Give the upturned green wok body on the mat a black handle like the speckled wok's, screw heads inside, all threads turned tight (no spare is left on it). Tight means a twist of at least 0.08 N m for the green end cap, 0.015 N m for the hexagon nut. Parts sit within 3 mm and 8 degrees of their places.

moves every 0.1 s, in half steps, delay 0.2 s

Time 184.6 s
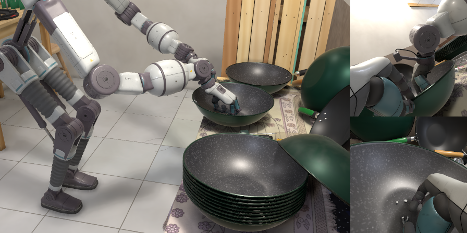C528 R563696633512597522583503444013t524535633i526582635m508554593e435635576 L543674668537574444459567562000t522446651i530429653m506428654e437616788

R500508502
hold
hold
hold
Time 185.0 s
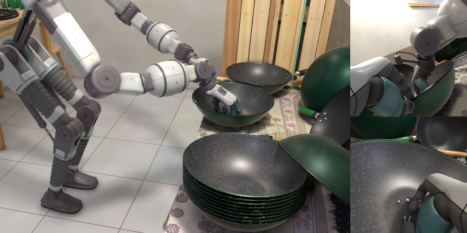C528 R563698633512597522583503444013t524535633i526582635m508554593e435635577 L543674668537574444459567562000t522446651i530429653m506428654e437616788

hold
R500502500
hold
R500502500
R500502500
R500504500
hold
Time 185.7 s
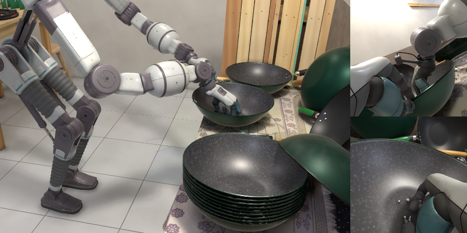C528 R563699633512597522583503444013t524535633i526582635m508554593e435635577 L543674668537574444459567562000t522446651i530429653m506428654e437616788

R500502500
hold
R500504500
hold
R500500500
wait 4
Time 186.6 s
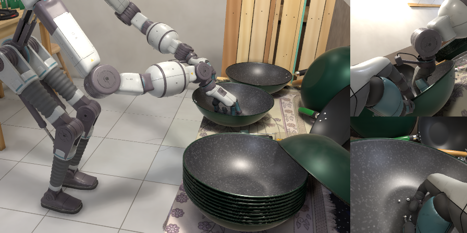C528 R563699633512597522583503444013t524535633i526582635m508554593e435635577 L543674668537574444459567562000t522446651i529429653m506428654e437616788

Ri499500500
hold
R500502500
hold
R500504500
hold
R500500500
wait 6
Rt500503500i500496500
Rt500505500
Ri501495500
Ri501495500
Ri501495500
Rt500501500i500495500
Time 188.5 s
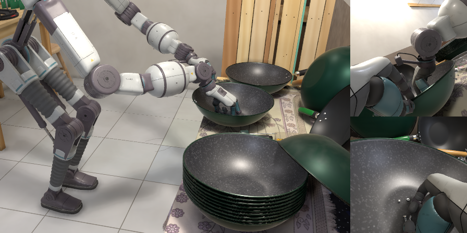C528 R563699633512597522583503444006t524539633i527577635m508554593e435635577 L543674668537574444459567562000t522446651i529429653m506428654e437616788

Rt500502500i500495500
Rt500503500i500495500
Rt500504500i501495500
Rt500500499i500499500
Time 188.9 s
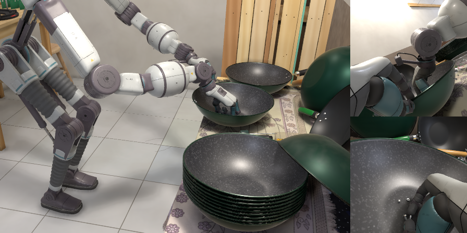C528 R563699633512597522583503444002t524541633i527571635m508554593e435635577 L543674668537574444459567562000t522446651i529429653m506428654e437616788

Rt500501499i500498499m500500497
Rt500501499i500498498m500499496
Rt501504499i501497498
Rm500500496
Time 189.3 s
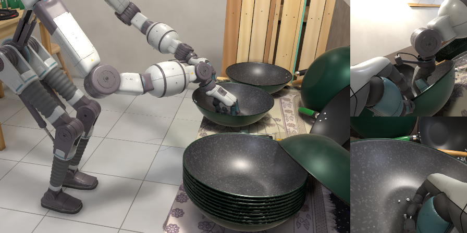C528 R564699633512597522583503444000t524541633i527570636m508554590e435635577 L543674668537574444459567562000t522446651i529429653m506428654e437616788

Rt500503500m501500496
Rt500502500i500497499
R500500500m500500498
R500496500
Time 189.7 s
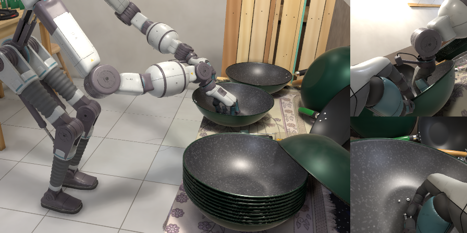C528 R563699633512597522583503444000t524542633i528570636m509554586e435635577 L543674668537574444459567562000t522446651i529429653m506428654e437616788

R500492500
R500488500
R500490500 Lt502484494
hold
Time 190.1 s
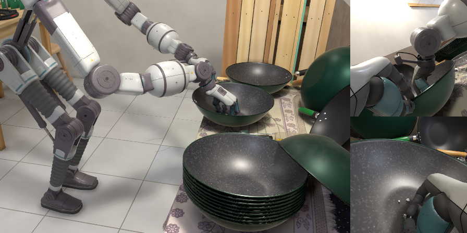C528 R563698633512597522583503444000t524542633i527570636m508554585e435635577 L543674668537574444459567562000t522446651i529429653m506428654e437616788

hold
R500494498
R498462488498496498500
R493430475496494499500
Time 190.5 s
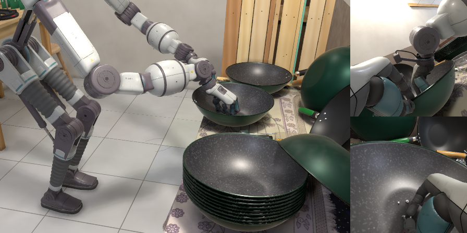C528 R563697633512597522583503444000t524542633i527570636m508554585e435635576 L543674668537574444459567562000t522446651i529429653m506428654e437616789

R487422456492490502500e498480439
R482430440490484502500e497474425
R480436429488482502500e492470420
R479438425487482505500
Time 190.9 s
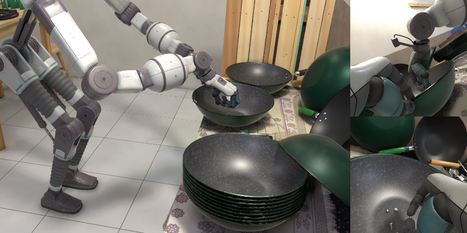C528 R560680622511598517588499452000t524542633i527570636m508554585e434632564 L543674668537574444459567562000t522446651i529429653m506427654e437616788

R478442421486480503500i501496498
R475450417484480503500m500501499
R475460413484480503500e480462418
R476468411484478503500e477456417
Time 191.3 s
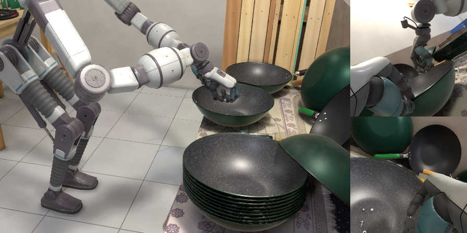C528 R555669607508599508593496464000t524542633i527570636m508554585e430625548 L543674668537574444459567562000t522446651i529429653m506427654e437616788

R473478407484476503500m500500499e470458420
R473484405482476504500e465458425
R473488405482478504500e463458428
R473490405484478503500t500501500i500497498e462456430
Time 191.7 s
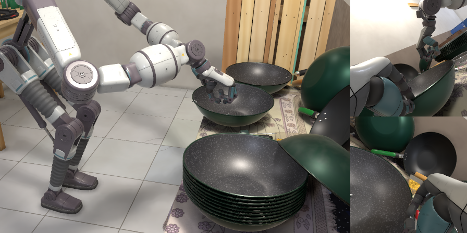C528 R549663584505600495598494484000t524542633i527570636m508555583e424616531 L543674668537574444459567562000t522446651i529429653m506428654e437616788

R471496406484478503500m500500501e458456435
R471500406484478503500e457456439
R471512408484478503500e457460447
R474524409484478503500e456464454
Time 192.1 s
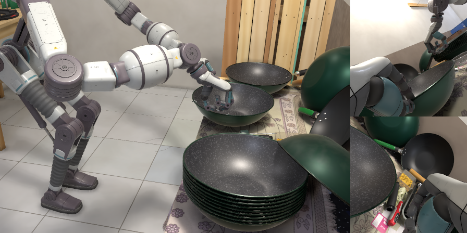C528 R543662566505599485600495499000t524542633i527570636m508555584e415607516 L543674668537574444459567562000t522446651i529429653m506427654e437616789

R475536413484478503500
R473546416484480503500
R476552419486480501500
R479558425488482500500
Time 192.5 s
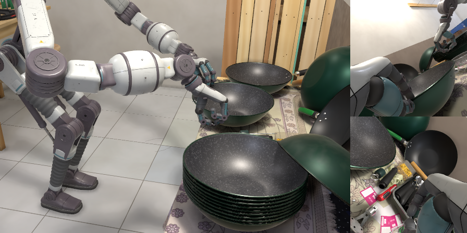C528 R537669546506596473599498516000t524542633i527570636m508555584e406600508 L543674668537574444459567562000t522446651i529429653m506427654e437616788

R487568437490488500500
R495574456494494501500t500502500e496508503
R498550478t500502499i501496497
R500516492
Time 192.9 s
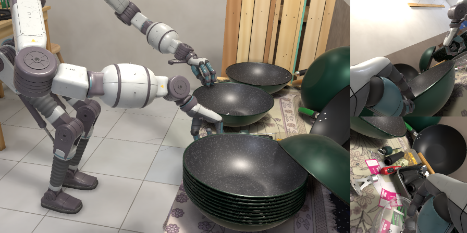C528 R534684533509594467597500526000t524542633i527570636m508555584e402600506 L543674668537574444459567562000t522446651i529429653m506427654e437616789

Rm500500499
Rt500502500i501497498
Rt500501500i500498499m501500500
Ri500499500m500500501
